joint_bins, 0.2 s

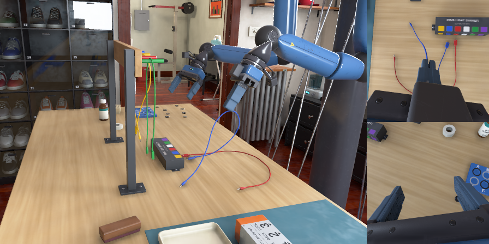R joints 27 -12 108 33 -69 116, 465 -285 131, 61 26 -75, 50 -86 11, 94. L joints -14 -12 121 -12 -80 5, 463 169 186, 52 9 -85, -10 -98 -16, 1. Torso joints 761. Base. Camera 877 984 407, -31 -91 -29, -95 31 3

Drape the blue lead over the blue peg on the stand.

128 128 128 128 128 128 255 132 142 135 139 114 92 1 128 128 128 128
